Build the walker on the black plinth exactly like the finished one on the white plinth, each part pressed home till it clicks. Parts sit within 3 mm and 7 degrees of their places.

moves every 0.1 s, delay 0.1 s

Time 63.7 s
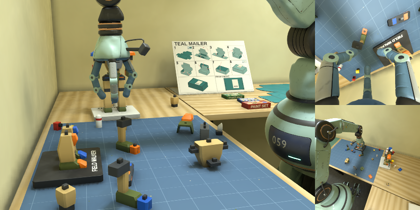C513 R479539456503600501419503442053t500466646i530517647m470517647e551435461

R530499553500507500500
R528500552500507499500
R527502554501507499500
R526503555501507500500
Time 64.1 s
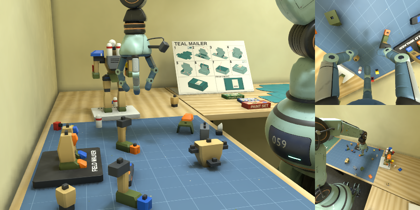C513 R490539477503600500414502450053t500466646i530517647m470517647e559427469

R524503554501507500500
R524504555501507500500
R523505556501507500500
R521505556501507500500
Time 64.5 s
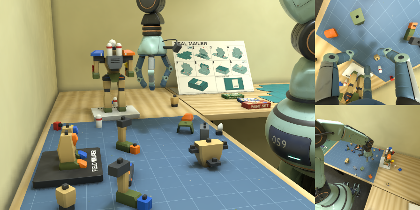C513 R501541501502600500409502459053t500466646i530517647m470517647e564424477

R520506557501507500500
R519507557501507500500
R518508557501507500500
R517509557501507500500
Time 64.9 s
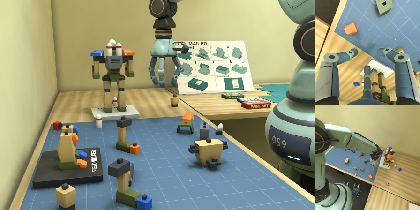C513 R511544529501600500404501471053t500466646i530517647m470517647e564425488

R516510557500507500500
R515511558500507501500
R513512558501507501500
R512514557501507500500
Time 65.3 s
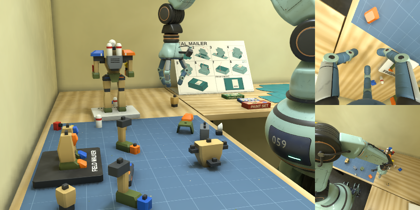C513 R517549551500600499402500480053t500466646i530517647m470517647e562430502

R510515556501507500500
R507517549501506500500
R505517539501504500500
R502515525501503501500
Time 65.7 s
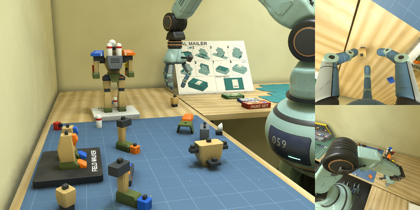C513 R521557573500600499401500489053t500466646i530517647m470517647e560440516

R501512512
R500507504
hold
hold
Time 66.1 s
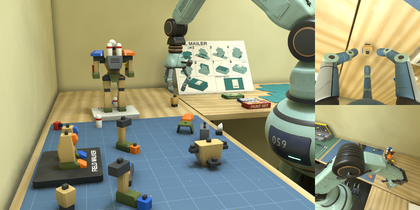C513 R521559575500600500401500490053t500466646i530517647m470517647e559442519

hold
R501505499
R501511498
R501516498500500499500
R502518499
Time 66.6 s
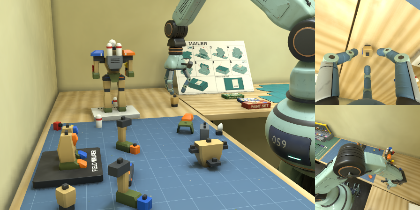C513 R522563575500600500401500490053t500466646i530517647m470517647e558444520

R501516500
R501513499
R500507500
hold
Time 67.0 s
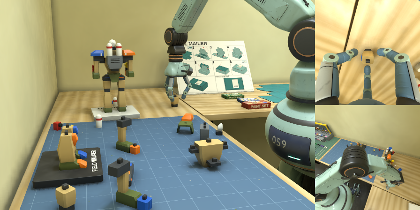C513 R522569575501600500401501490053t500466646i530517647m470517647e557447522

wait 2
Rt500504501i496497500m505498500
hold
Rt500504500i496497500m505497500
Rt500505500i495498500m505497500
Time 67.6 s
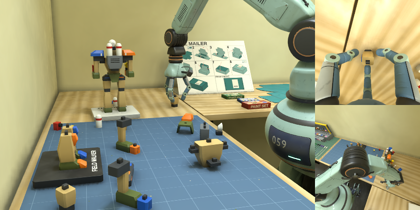C513 R522569575501600500401501490045t500469647i527515647m474515647e557447522

Rt500506500i495498500m504497500
Ri495498500m505497500
Rt500505500i496497500m505497500
Rt500505500i496497500m505497500
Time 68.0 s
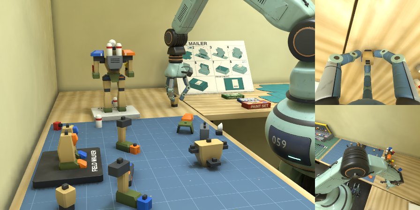C513 R522569575501600500401501490032t500476647i521512647m479512647e557447522

Rt500505500i495497500m505497500
Rt500503499i496498498m504498498
Rt500507496i490495495m510494495
Rt500512494i484491491m516491491
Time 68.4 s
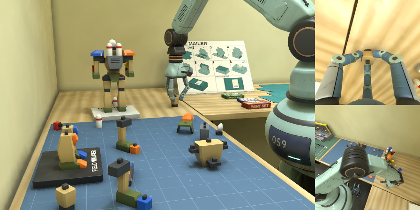C513 R522569575501600500401501490029t500478647i520511647m481511647e557447522

R500497499t500513494i483491491m517490491
R499491498i484491492
R496485491
R490480479500501500500
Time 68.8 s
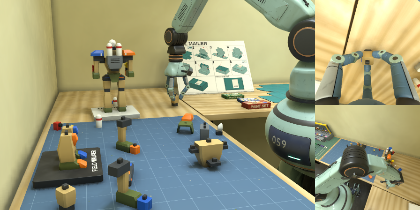C513 R522566574501600500401500490027t500478646i519511646m481510647e557444520

R483478466500503500500
R478478456500504500500
R476480449500504500500
R474482447500504500500
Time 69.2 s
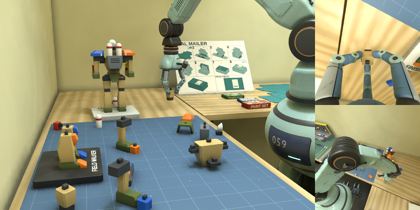C513 R514557558500600501400500494027t500478646i519511646m481510647e557436506

R474484446499504500500
R474486446499504500500
R474487447499504500500
R474487447499504500500
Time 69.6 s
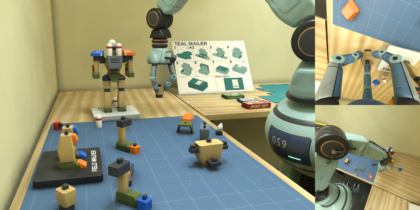C513 R502550534501600501400501501027t500478646i519511646m481510647e556432493

R474487446499504500500
R474488445499505500500
R473489446500505501500
R473490446500504501500
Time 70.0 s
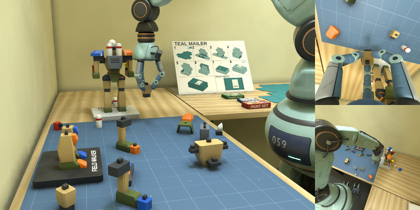C513 R488544508500600501400500509027t500478646i519511646m481510647e554431482

R474490446499504500500
R474491446499504500500
R474492446499504500500
R474492446499504501500
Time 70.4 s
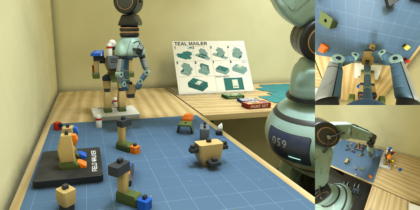C513 R476540484501600501401501515027t500478646i519511646m481510647e550434473

R474493446499504501500
R474494445499505500500i484493493m517491491
R474495445500505500500
R473496445500504501500
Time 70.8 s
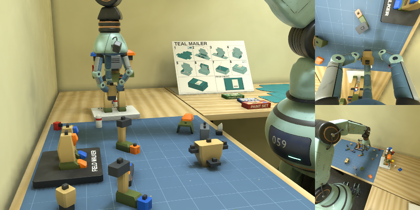C513 R464537460501600501402500522027t500479646i519511646m481511647e544441464

R473497445499504501500
R474499446499504500500
R476502450500504500500
R479506456500503501500
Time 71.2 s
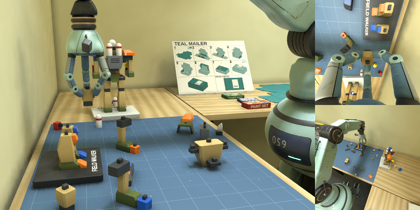C513 R454536439501600501404501527027t500479646i519511646m481511647e535456454

R484509467499502501500
R491510481499502501500
R496508493
R498503498
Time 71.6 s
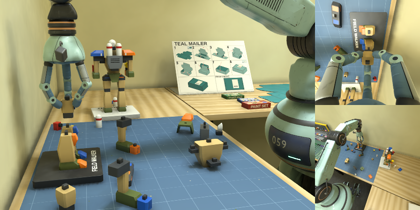C513 R448541427500600501405500531027t500479646i519511646m481511647e531466449

hold
R500500500
hold
R500501500500499500500
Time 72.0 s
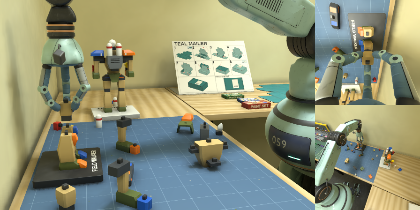C513 R448541427500600501405500530027t500479646i519511646m481511647e531466449

R500502500501498500500
R500504500
R500505500
R500506500
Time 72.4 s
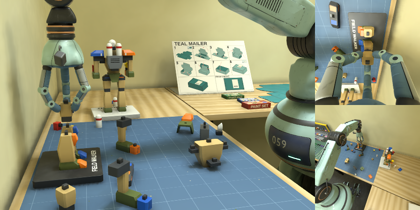C513 R448542427500600501404499529027t500479646i519511646m481511647e531467449

R500506500500500499500
R500505500
R500502500m518491490
hold
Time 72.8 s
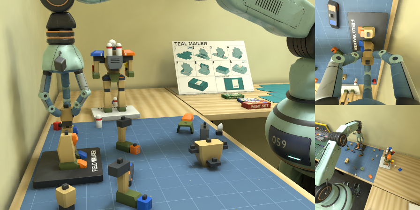C513 R448544427501600501404500529027t500479646i519511646m481511646e530468449

hold
R500501500t500519491i476487486m525487484
R500504500t500524487i469483480m532483478
R500505500t500524487i469483479m532483477
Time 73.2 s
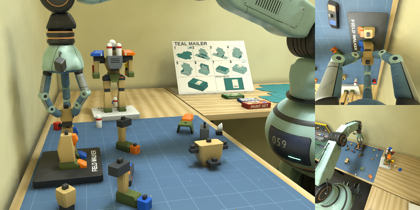C513 R448545427501600501404500529027t500479646i519511646m482511646e530468449

R500506500m532482477
R500507500
R500509500i469484479
R500512500
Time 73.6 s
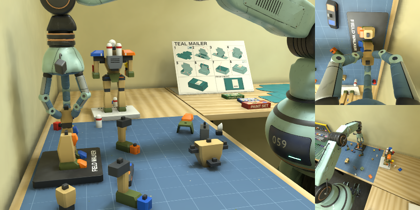C513 R448545427500600501404500529026t500480645i519510646m482511646e530468448

R500514500
R500516500t500524487i470483479m531482478
R499501500500500500500
hold
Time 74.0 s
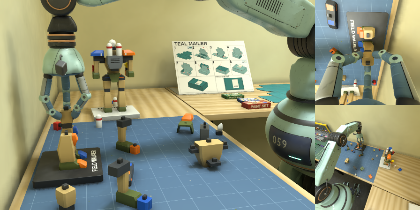C513 R448546427500600501404500529026t500480645i519510645m482511646e530468449

hold
hold
hold
hold
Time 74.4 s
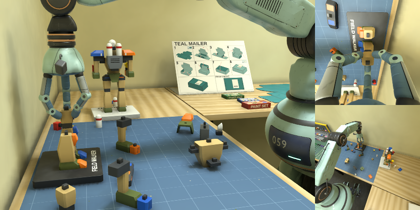C513 R448546427500600501404500529026t500480645i519510645m482511646e530468449

R500501500t500521489i473485483m527484482
R500499500t500509496i488493494m512493494
Rt500499500i501500500m499500500
R500498500t500497500i502501500m498501500
Rt500496500i504502500m497502500
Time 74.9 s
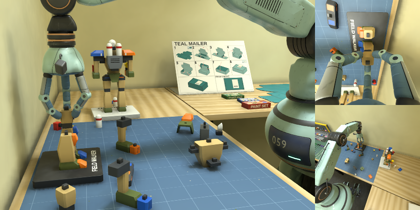C513 R448545427500600501404500529031t500477646i521511646m480512646e530467449

R500498500t500488500i510506500m490506500
R500493500500499499500t500489501i510506500m489506500
R500488498500497499500i507505500m492504500
R502483492500490500500
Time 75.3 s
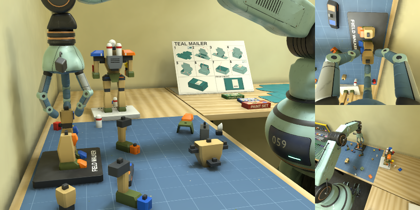C513 R448543427501600501404500528050t500467646i529516646m471517646e530467449

R504480485500480501500
R507482477500470501500
R508487472500463501500
R508492470500460501500
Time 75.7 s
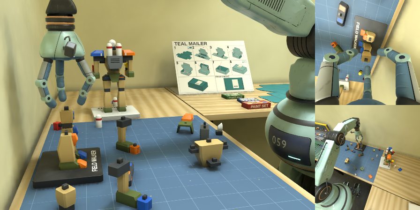C513 R450535417499600501401499485054t500466647i530517646m470518646e533465444

R508496470500459501500
R508499469501458501500
R508502469501458501500
R508506470501459501500
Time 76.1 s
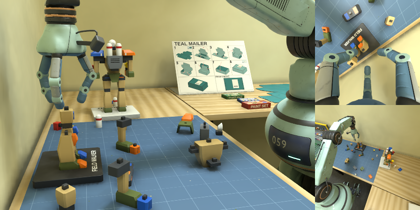C513 R453534405497600501424498435054t500466647i530517646m470518646e535466438

R508508470501459502500
R508512469501459502500
R508517469501458502500
R508524470501459501500
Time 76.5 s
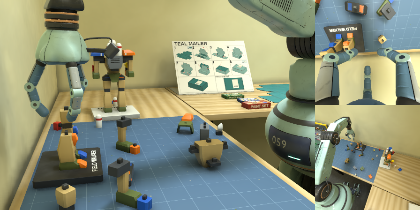C513 R456538392495600500477498403054t500466647i530517646m470518646e536469432

R507531471501462501500
R505535478501471502500
R504535485501480502500
R502528493500489501500
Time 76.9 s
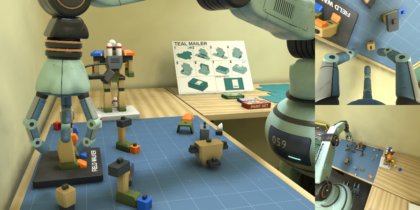C513 R459554380493600499530501405054t500466647i530517646m469518646e536477426

R500517497
R500508500
R500502500500500500500
hold
